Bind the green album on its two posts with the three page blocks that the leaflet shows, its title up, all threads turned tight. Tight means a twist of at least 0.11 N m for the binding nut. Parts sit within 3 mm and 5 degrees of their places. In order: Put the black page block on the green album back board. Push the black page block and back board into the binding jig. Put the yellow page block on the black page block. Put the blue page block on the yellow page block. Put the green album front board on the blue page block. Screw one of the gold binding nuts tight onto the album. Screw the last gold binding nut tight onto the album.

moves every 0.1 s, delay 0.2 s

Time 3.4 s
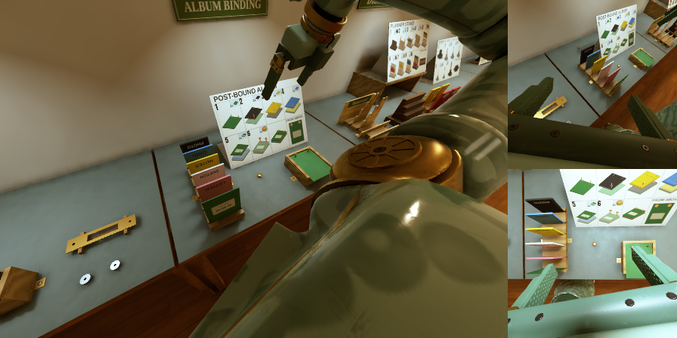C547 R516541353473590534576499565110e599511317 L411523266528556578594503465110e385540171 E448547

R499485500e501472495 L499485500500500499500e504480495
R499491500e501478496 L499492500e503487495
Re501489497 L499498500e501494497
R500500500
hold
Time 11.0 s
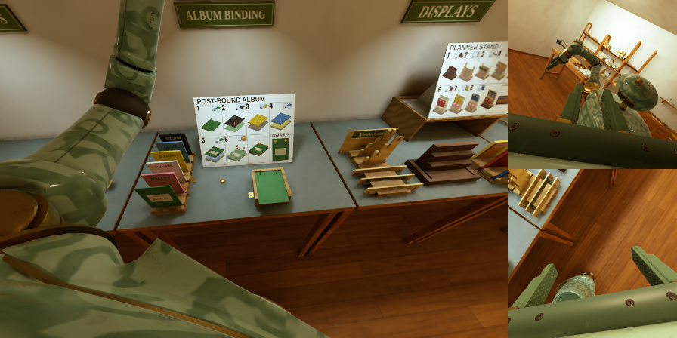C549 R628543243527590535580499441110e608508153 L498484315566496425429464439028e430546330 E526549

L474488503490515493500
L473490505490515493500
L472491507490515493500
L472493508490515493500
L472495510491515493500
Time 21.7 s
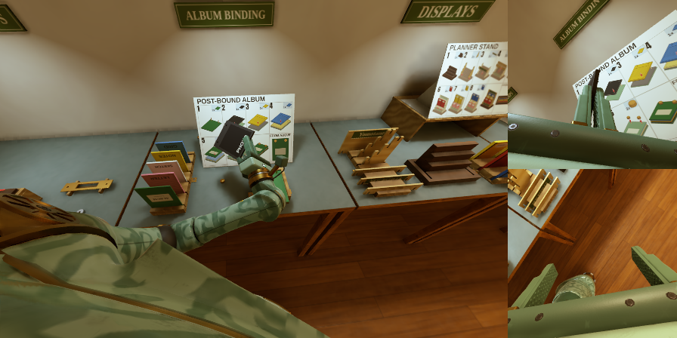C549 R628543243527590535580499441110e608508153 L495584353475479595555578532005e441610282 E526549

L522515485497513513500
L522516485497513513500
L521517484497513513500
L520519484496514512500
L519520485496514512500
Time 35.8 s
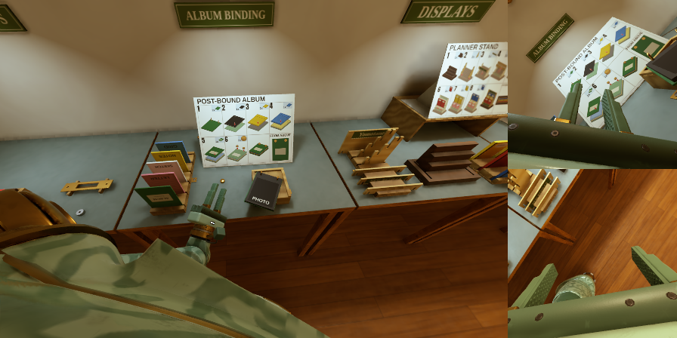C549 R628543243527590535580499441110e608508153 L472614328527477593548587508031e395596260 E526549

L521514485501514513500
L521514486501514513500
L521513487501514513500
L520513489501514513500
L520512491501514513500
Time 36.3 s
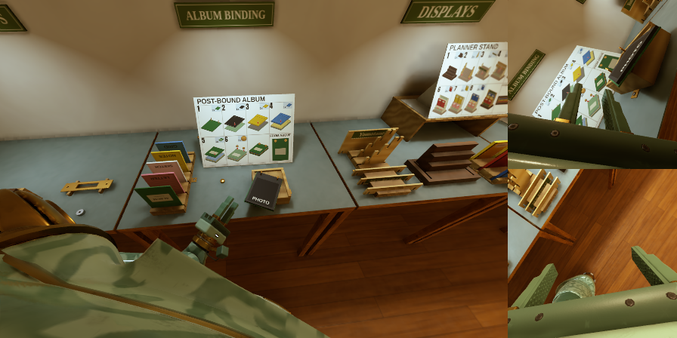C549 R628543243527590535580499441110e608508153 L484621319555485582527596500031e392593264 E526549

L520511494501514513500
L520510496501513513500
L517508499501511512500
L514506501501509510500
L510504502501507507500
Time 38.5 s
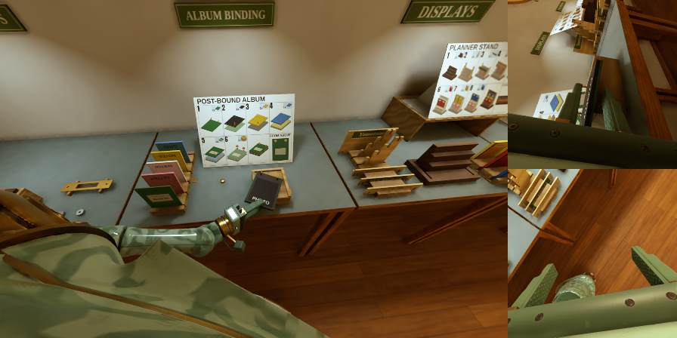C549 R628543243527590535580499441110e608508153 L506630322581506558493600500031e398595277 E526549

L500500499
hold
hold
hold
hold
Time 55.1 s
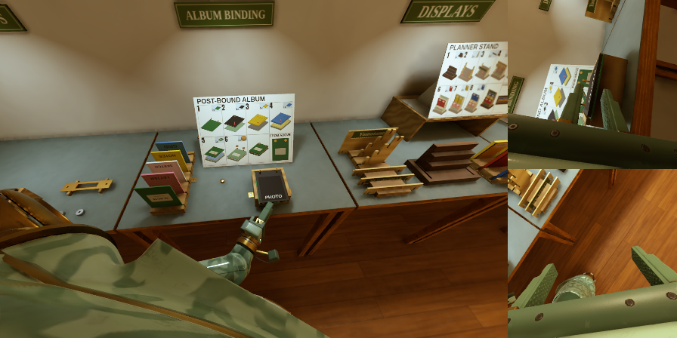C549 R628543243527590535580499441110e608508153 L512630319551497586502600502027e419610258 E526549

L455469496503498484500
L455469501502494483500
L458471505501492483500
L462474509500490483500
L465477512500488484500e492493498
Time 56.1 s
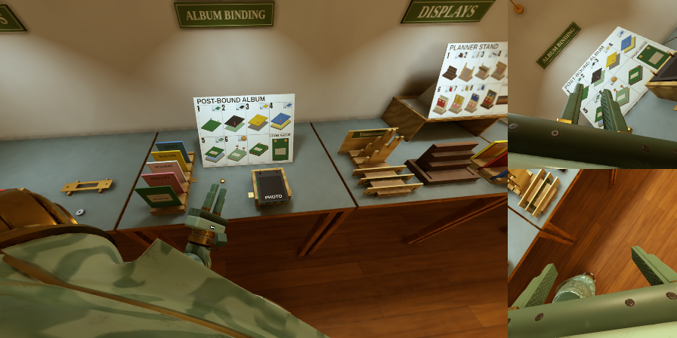C549 R628543243527590535580499441110e608508153 L472603323520473594551585513027e394596256 E526549

L475486519500486486500
L476487520499485486500
L477488521499485487500
L478489521500486487500
L479491521500486487500
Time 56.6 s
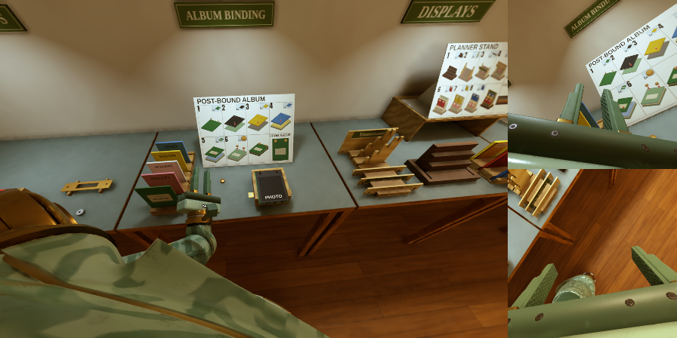C549 R628543243527590535580499441110e608508153 L458595333487473596566569528027e398599254 E526549

L480492521499485487500
L481493521499485487500
L482494521500486487500
L483495521500486488500
L483496520500486488500
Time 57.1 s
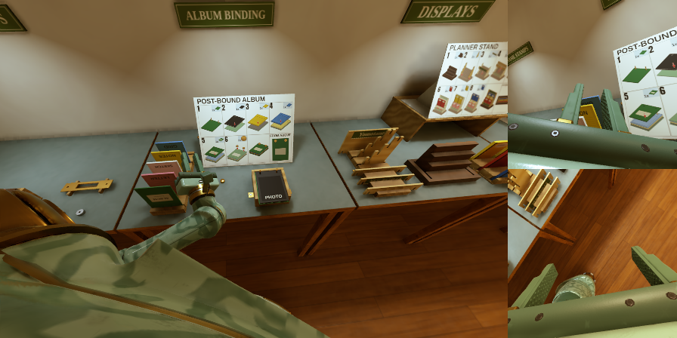C549 R628543243527590535580499441110e608508153 L448591344459480589571554545027e409606257 E526549

L484497519500486487500
L486498519500485487500
L487500518500485488500
L487501517501486488500
L488501515501486488500
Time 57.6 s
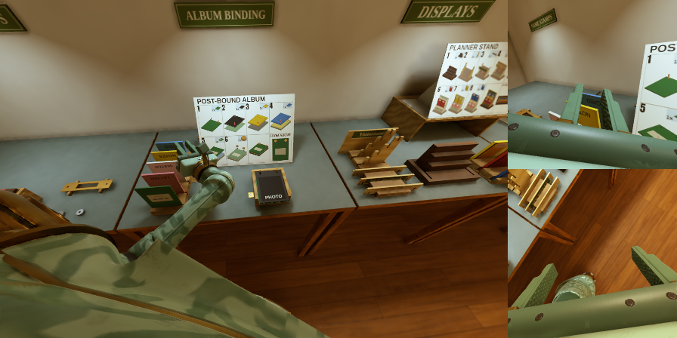C549 R628543243527590535580499441110e608508153 L438589356431494572566535566027e425611266 E526549

L489502513501486488500
L490504512501486488500
L490505511501485488500
L491505509501485488500
L492506507501486488500
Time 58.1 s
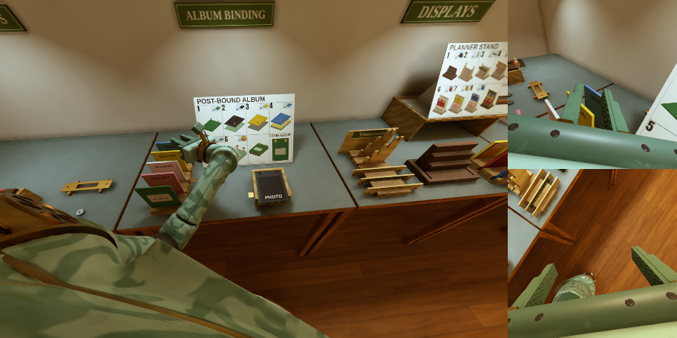C549 R628543243527590535580499441110e608508153 L431591364414510551552520583027e442611277 E526549

L492507506501486488500
L493507504501485488500
L494507503501485488500
L494508502502485488500
L494509500502485489500
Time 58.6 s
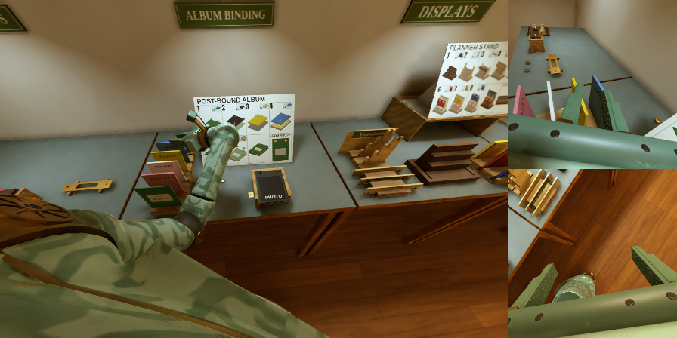C549 R628543243527590535580499441110e608508153 L427595367408529526529509595027e455606289 E526549

L495509499502486489500
L496509499502486488500
L497508498502486489500
L498507497501488491500
L498505498501491493500
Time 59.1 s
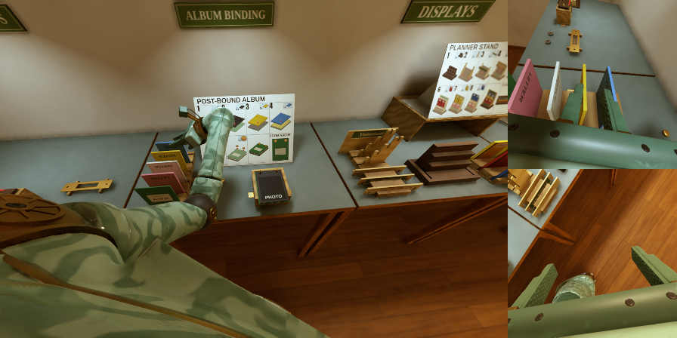C549 R628543243527590535580499441110e608508153 L424599368411546504506502600027e463599298 E526549

L498504498501493495500
L499503498501495496500
hold
hold
hold
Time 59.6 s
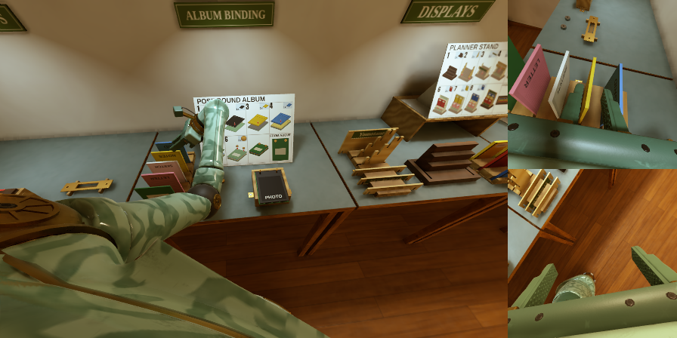C549 R628543243527590535580499441110e608508153 L423602366419557491488500599027e466594303 E526549

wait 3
L499499500
hold
hold
L497503499
L494507498
L491511498
L490514498
L490514498500500501500
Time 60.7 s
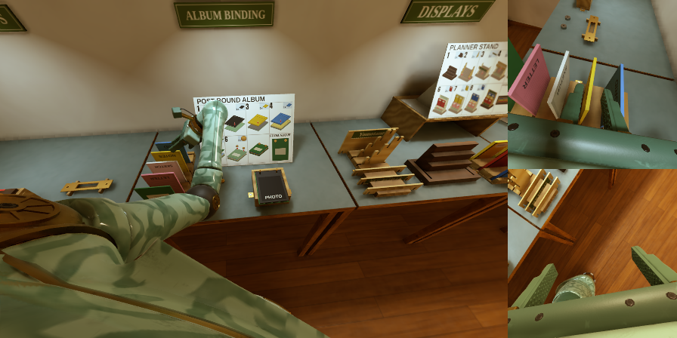C549 R628543243527590535580499441110e608508153 L422604366419557491489500599027e464595303 E526549

L491512498
L493509498e488505497
L496505499
L498503499
hold
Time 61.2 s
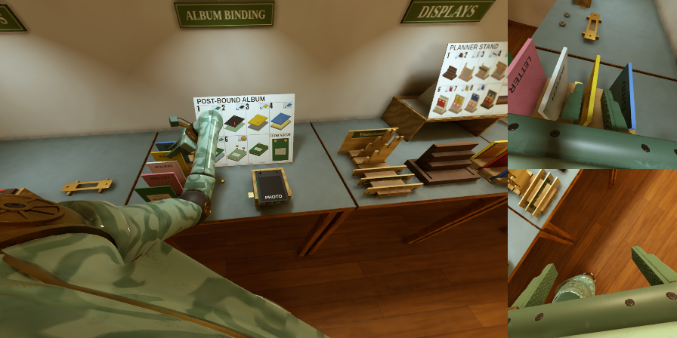C549 R628543243527590535580499441110e608508153 L417610365418556491489500599027e458598301 E526549

hold
L500499500500500500473
hold
hold
hold
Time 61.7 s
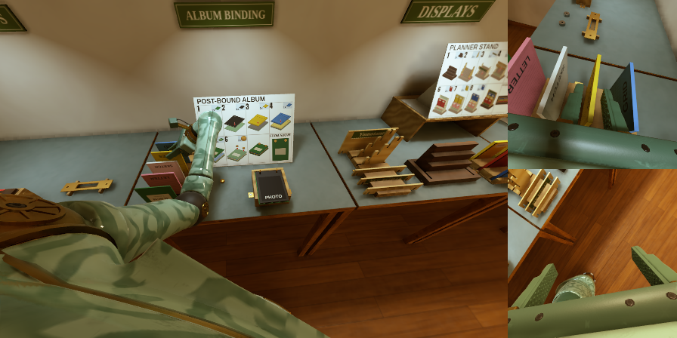C549 R628543243527590535580499441110e608508153 L416611365418556491489500599026e457599300 E526549

L500499500
L500492500
L500484500
L500479500500502502500
L500477500500504505500
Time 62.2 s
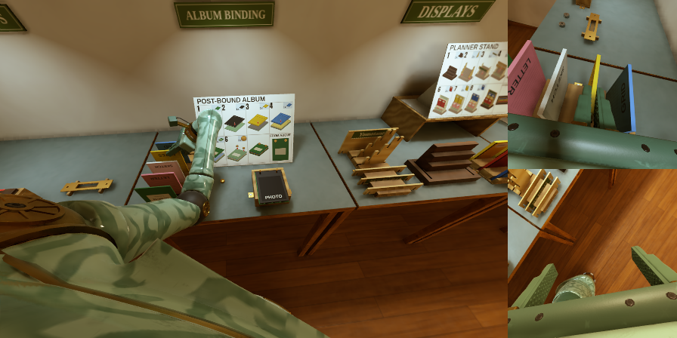C549 R628543243527590535580499441110e608508153 L417609365418557491489500599006e458598301 E526549

L500475500500507509500
L501476500500509512500
L503478499500511514500
L505480499499512515500
L506483499498512515500
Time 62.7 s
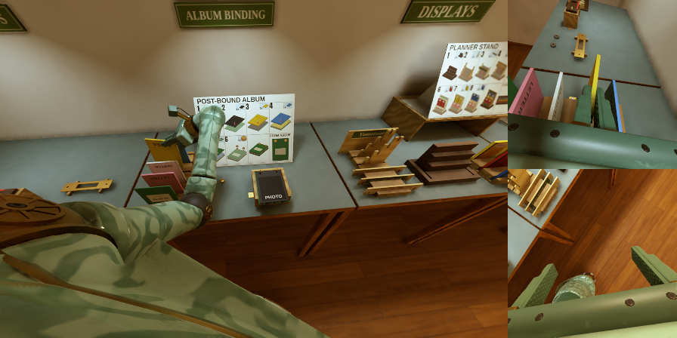C549 R628543243527590534580499441110e608508153 L417596365410544501501499600006e460599299 E526549

L507484499498512515500
L508485498498513514500
L510487497498513514500
L511489497498513514500
L511489497498513514500
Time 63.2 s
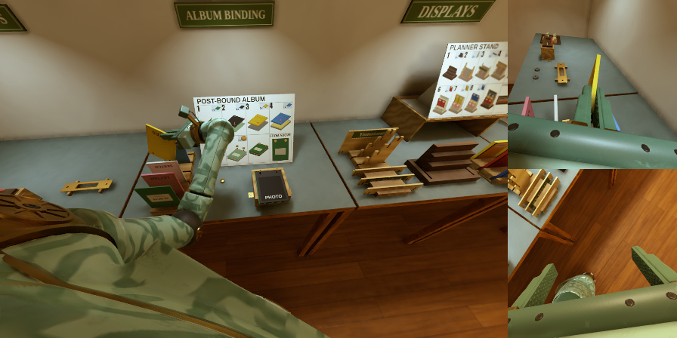C549 R628543243527590534580499441110e608508153 L422587364405519522524506597006e454605290 E526549

L512490497498513513500
L514491496497513513500e477506486
L515492496497513514500
L516494496498513514500
L517495495498513513500
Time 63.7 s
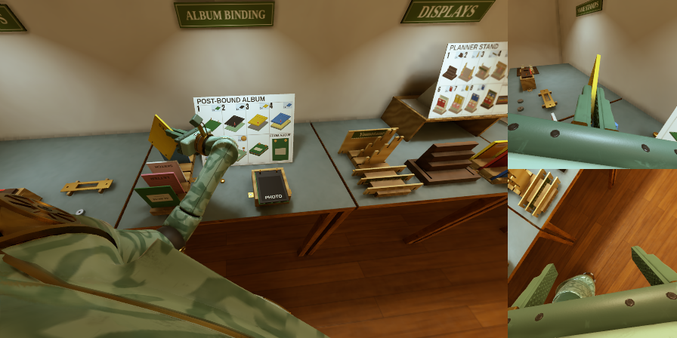C549 R628543243527590535580499441110e608508153 L429582363411497546544520587006e444610281 E526549

L518495494498513513500
L519496494498513513500
L520497494498514513500
L521498493497514513500
L523500493497513513500
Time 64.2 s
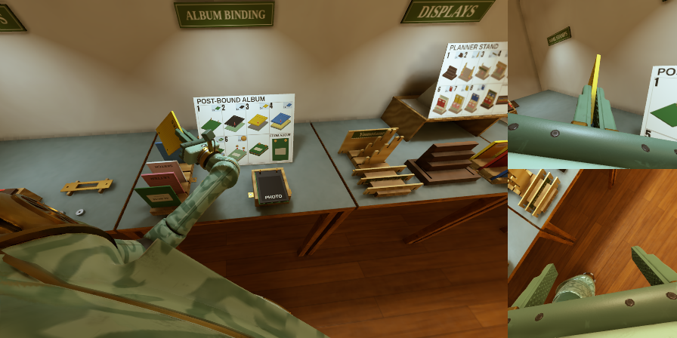C549 R628543243527590535580499441110e608508153 L439580360428480567558536573006e432611274 E526549

L524501492498513514500
L525502491498514514500
L527503490498514513500
L528504490498514512500
L530506489498514513500
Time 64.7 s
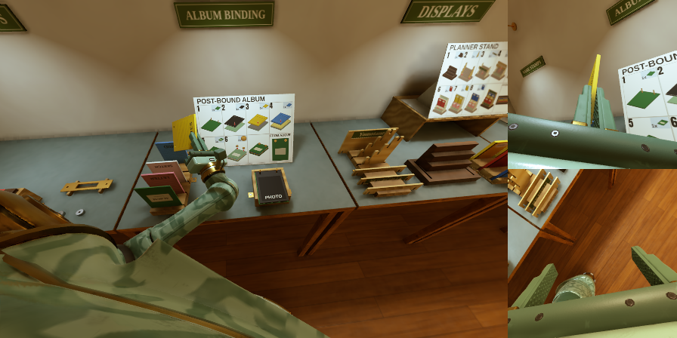C549 R628543243527590535580499441110e608508153 L453581355455469583563555555006e420609269 E526549

L531507488498514513500
L532509487498514513500
L533511486498514513500
L535513485498514513500
L536514485497514513500
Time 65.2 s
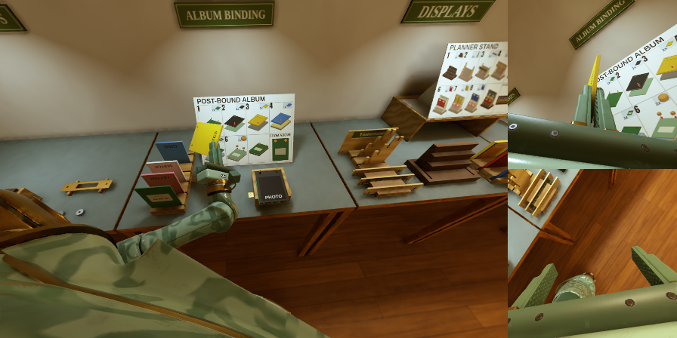C549 R628543243527590535580499441110e608508153 L468584350483466592560570538006e413606268 E526549

L537516485497514513500
L537518484498514513500e497497508
L536520483498515512500
L536521484498515512500
L534522485498514513500
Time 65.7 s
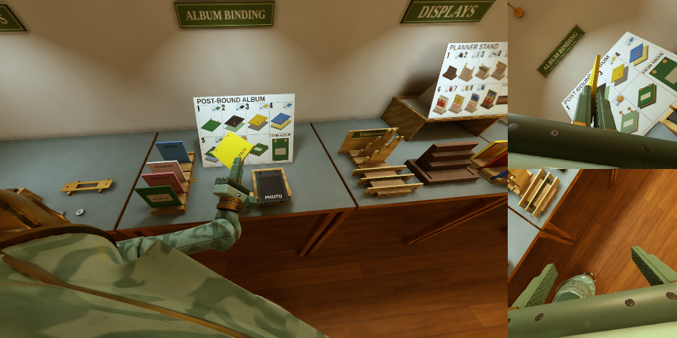C549 R628543243527590535580499441110e608508153 L488593341515470594549585519006e410605269 E526549

L532522486498514513500
L528522487498515513500
L524521489498515513500
L519520491498514513500
L515518493498514512500
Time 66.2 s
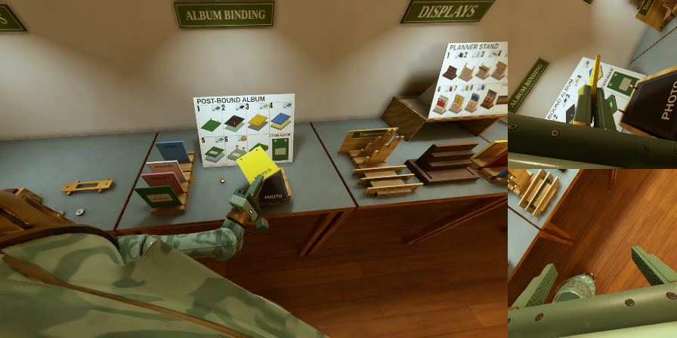C549 R628543243527590535580499441110e608508153 L507607332549483585528596503006e410604273 E526549

L511516495498514512500
L508514496498513511500
L504511497498511510500
L502508499499508507500
L501508500500505504500
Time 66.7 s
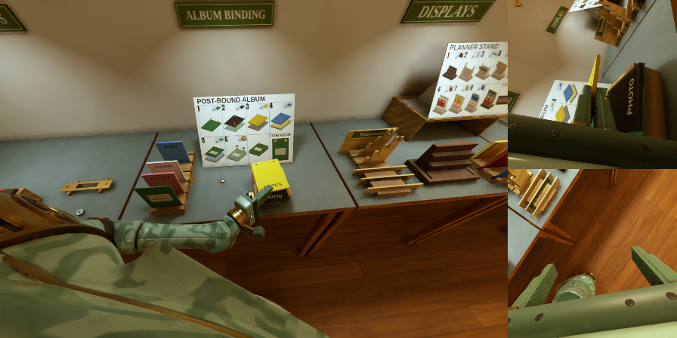C549 R628543243527590535580499441110e608508153 L514616328571499571506600495006e406598281 E526549

L500509500
L499506500
hold
hold
L500499500
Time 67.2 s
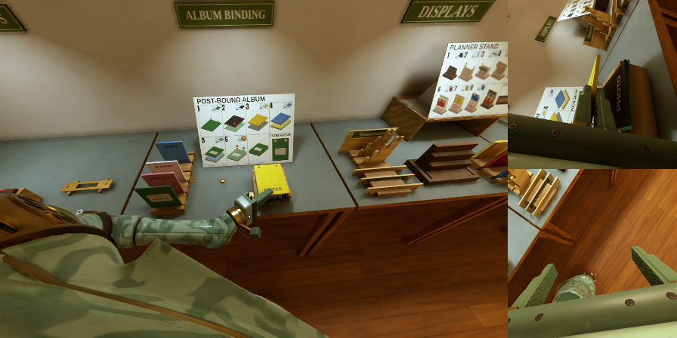C549 R628543243527590535580499441110e608508153 L514620328575504566500600494006e404596284 E526549

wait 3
L501500500499500500500
L503502500
L503503500499500499500
L502504500499500499500
L501504500
L500504500
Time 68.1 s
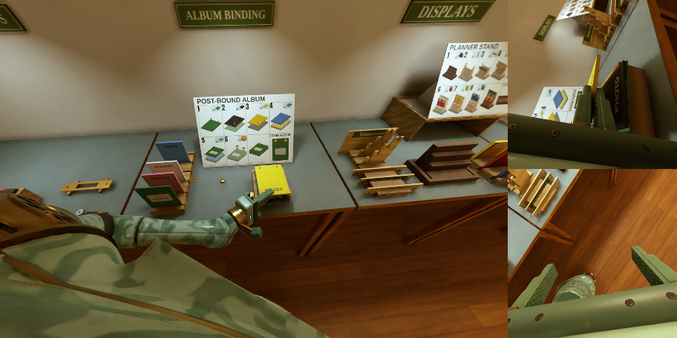C549 R628543243527590535580499441110e608508153 L515621328575504566501600493006e405597284 E526549

L499504499
hold
L500501500
hold
hold
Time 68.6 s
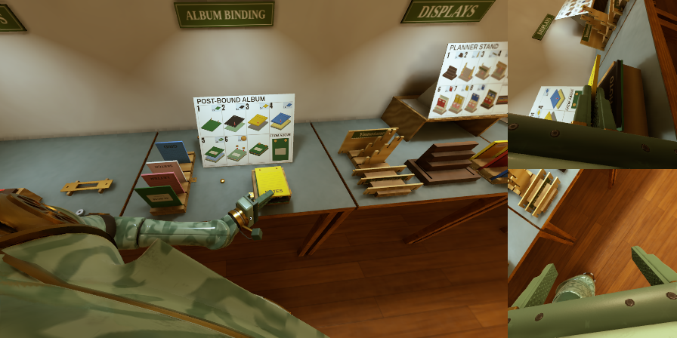C549 R628543243527590535580499441110e608508153 L515623328575504566501600492006e406597284 E526549

hold
L500500500499500500500
L499501500498501500500
L499503500
L500505501498500500500
L500505501498500500500
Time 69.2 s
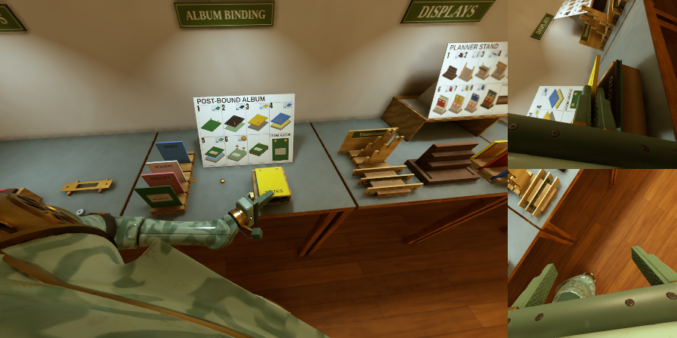C549 R628543243527590535580499441110e608508153 L515624328575506565501600490006e406597284 E526549

L500503500
L500502500
hold
hold
L500499500
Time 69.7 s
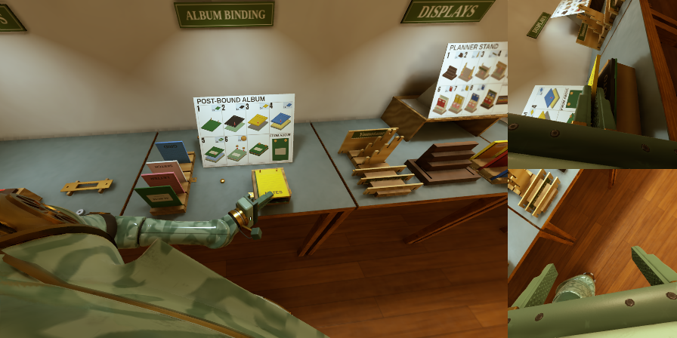C549 R628543243527590535580499441110e608508153 L515626329576507565501599488006e406597284 E526549

L500499500500500500510
L500499500500500500507
hold
L500498499
L499496497
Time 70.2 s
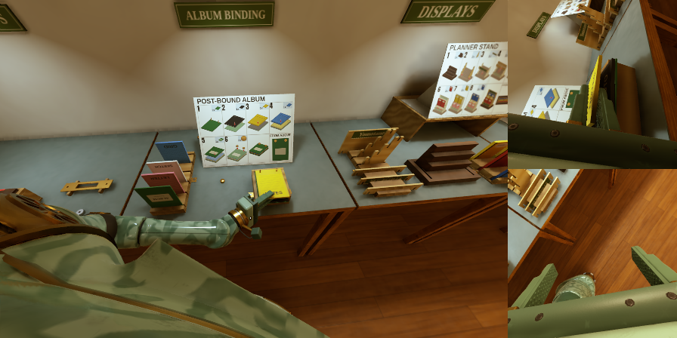C549 R628543243527590535580499441110e608508153 L515626329576507565501599488013e406597284 E526549

L497495490
L496496483
L496498480
L496498483
hold
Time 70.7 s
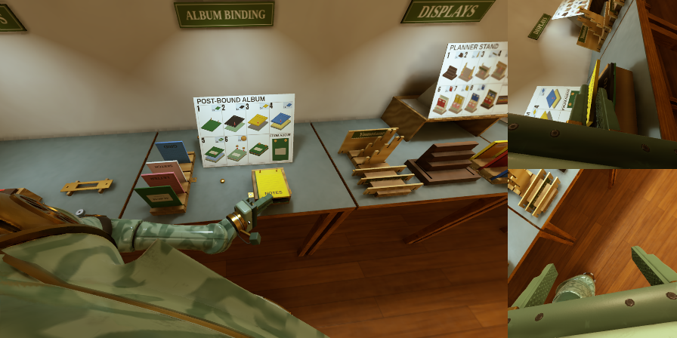C549 R628543243527590535580499441110e608508153 L514624323576507565501599488013e404597283 E526549

L499499498
L500500500
hold
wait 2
L496496504500498498515
L491492508500495495500
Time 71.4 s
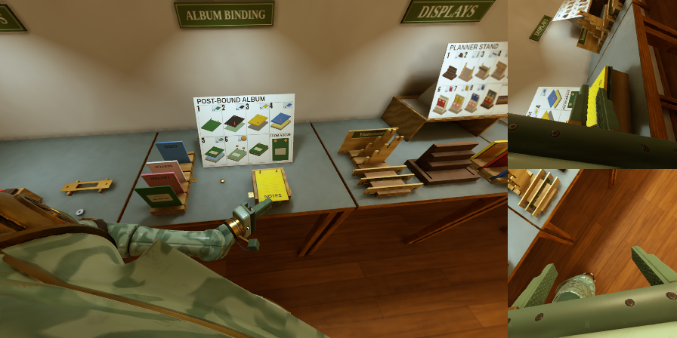C549 R628543243527590535580499441110e608508153 L513624320576507565501599488013e403597280 E526549

L487488511500492493500
L485485514501490492500
L481482518501488490500
L477480521501487488500
L476480523501486488500
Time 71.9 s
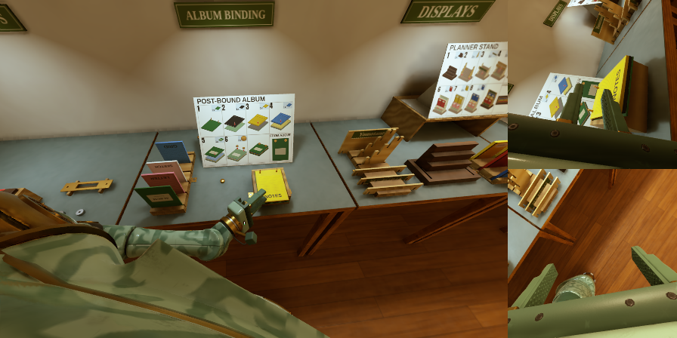C549 R628543243527590535580499441110e608508153 L507618326567499574514599490028e402597279 E526549

L475480523501485488500e501501497
L475480522501485487500
L474480522501485487500
L474481522501485488500
L474482522501485488500
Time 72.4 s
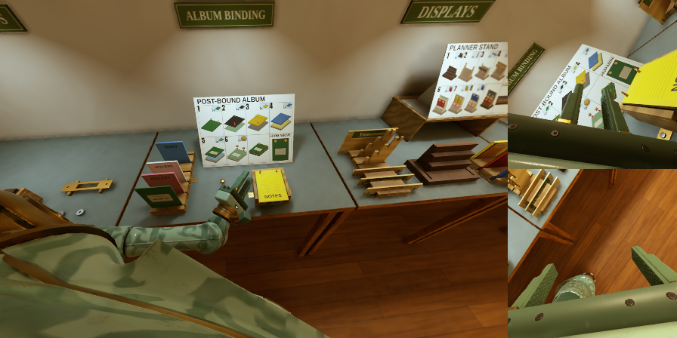C549 R628544243527590535580499441110e608508153 L494607338543485589538593498028e401597276 E526549

L473483522501485488500
L473484521501485488500
L473484521501485488500
L473485521501485488500
L473486521501486488500
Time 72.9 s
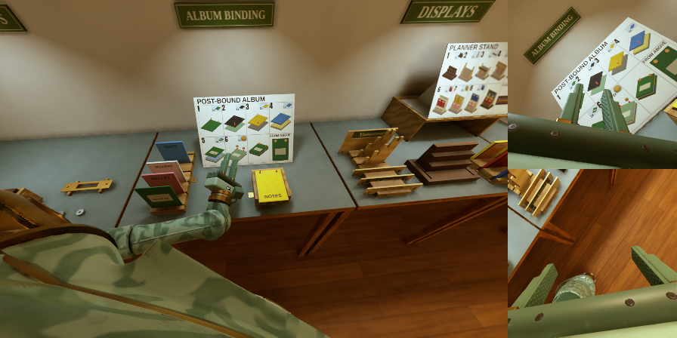C549 R628543243527590535580499441110e608508153 L479598350513477596556582512028e404600274 E526549

L473487520501486488500
L473489519501485488500
L473491518501485488500
L474492518501485488500
L475493517501485488500
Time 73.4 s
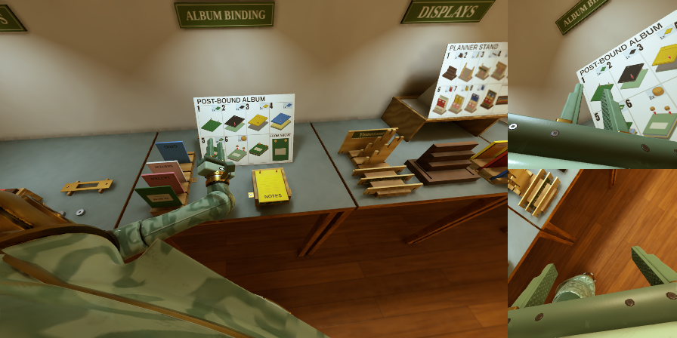C549 R628543243527590535580499441110e608508153 L464591361481475595568567531028e410603275 E526549

L476494516501485488500
L476496515500485488500e519504511
L477497514501486488500e519503512
L478499513501486488500
L479500511501485488500
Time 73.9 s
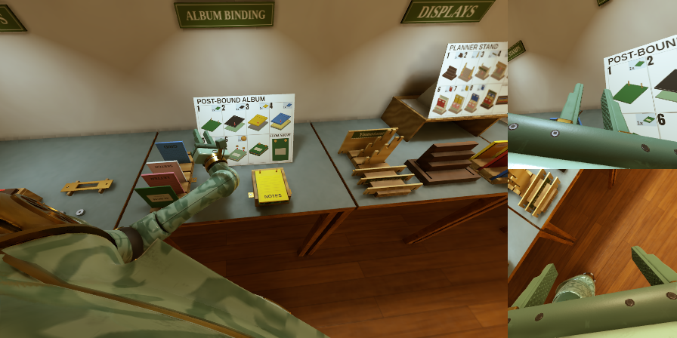C549 R628543243527590535580499441110e608508153 L450588371450481585569550552028e420607279 E526549

L480501510501485488500
L481502509501486488500
L482503508501486488500
L484504507501485488500
L485505506501485489500
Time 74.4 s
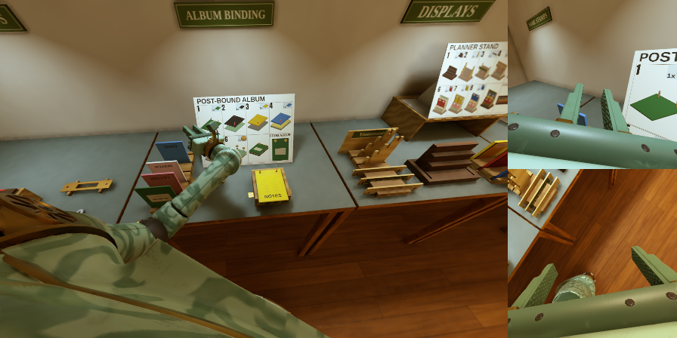C549 R628543243527590535580499441110e608508153 L439588376427494568562534571028e433608285 E526549

L486505505502486489500
L487506504502486488500
L488507503501485488500
L488507503501485488500
L489507502502486488500
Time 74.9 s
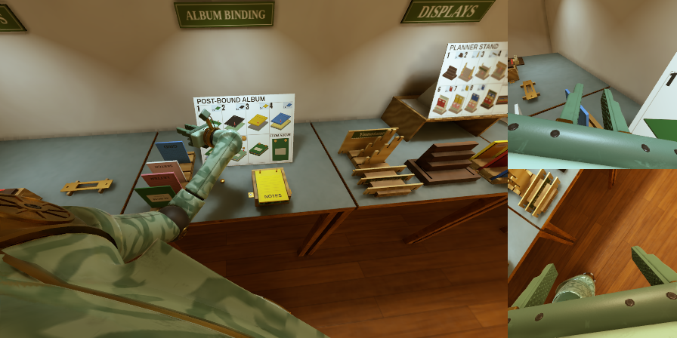C549 R628543243527590535580499441110e608508153 L431591380411510545546519587028e445605293 E526549

L491508501502486488500
L492508500502486488500
L492508500502486488500
L493508500502486487500
L493508500502486487500
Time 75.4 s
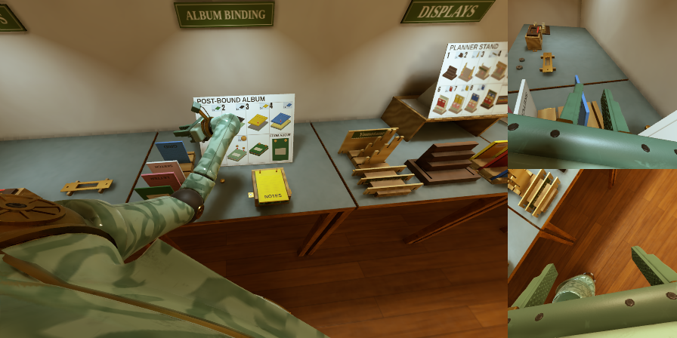C549 R628543243527590535580499441110e608508153 L425596380407529520523508597028e454598302 E526549

L494508499502486488500
L495507499502487488500
L496506499502488490500
L497505499501490492500
L498504499501493493500
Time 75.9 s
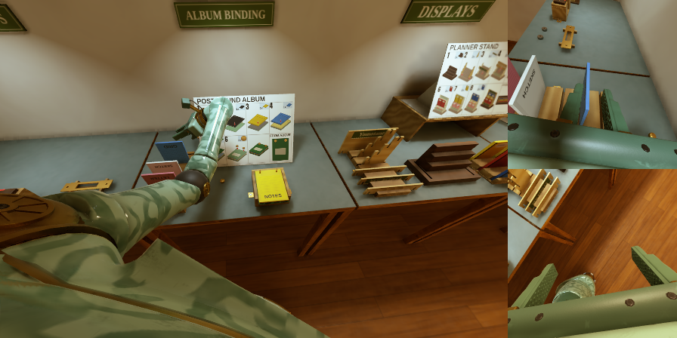C549 R628543243527590535580499441110e608508153 L422600380413550498498501600028e458589311 E526549

L499502499501496495500
L499501499501498497500
L499500500500499499500
hold
hold
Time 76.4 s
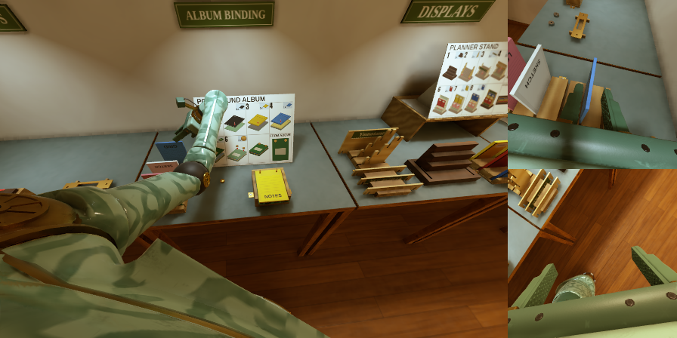C549 R628543243527590535580499441110e608508153 L421602380419558491489500599028e458585315 E526549

hold
L498503499
L495507499
L491511498
L490513498501501501500
L490513498
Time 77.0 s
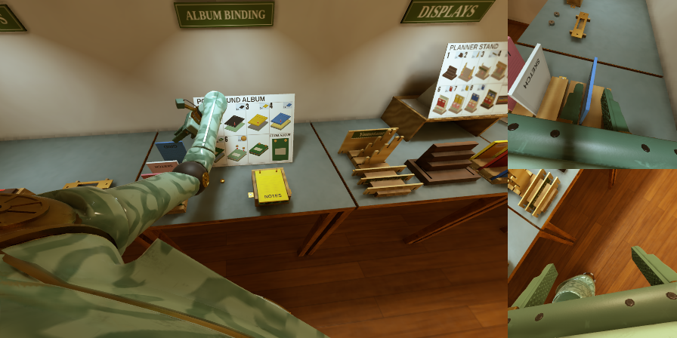C549 R628543243527590535580499441110e608508153 L420604380419558490488500599028e457585315 E526549

L491512498500500501500e488505498
L493509498
L495505499
L498503500
hold
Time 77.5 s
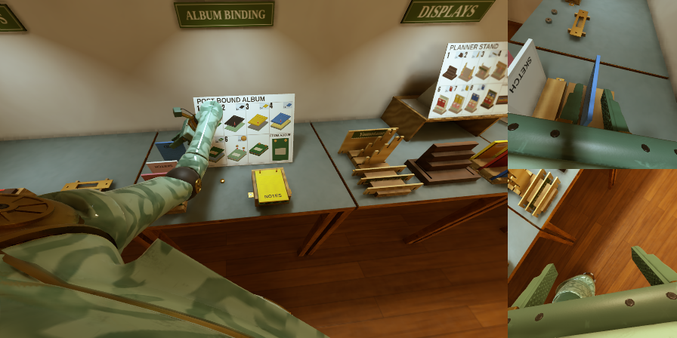C549 R628543243527590535580499441110e608508153 L415610379418556491489500599028e452588313 E526549

hold
L500499500500500500472
hold
hold
hold
